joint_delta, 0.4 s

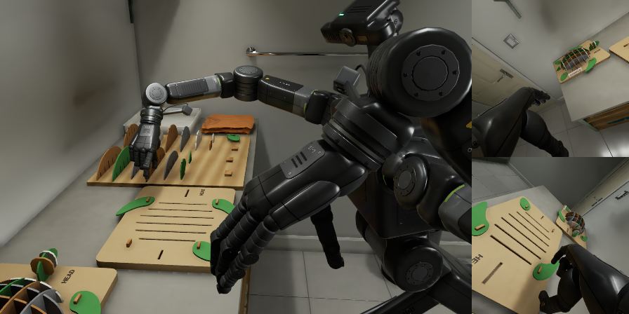R joints 113 45 -108 68 135 -65 -68, 603 -244 899, 7 0 -100, 18 98 1, 39, tips 15 10 117, 15 84 119, 6 44 74, -10 40 65, -21 39 59. L joints 25 94 30 104 96 -98 16, 378 473 1108, 0 0 -100, -100 0 0, 96, tips 15 12 123, 21 -106 124, 4 -106 125, -13 -107 122, -28 -104 102. Torso joints 186. Base. Camera 454 799 1362, -9 -92 -38, -100 10 -1

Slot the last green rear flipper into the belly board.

R567678454628457526576493t500505500i500495499m500500497r500500497l500500498 L499502500499501502499500 B500500500
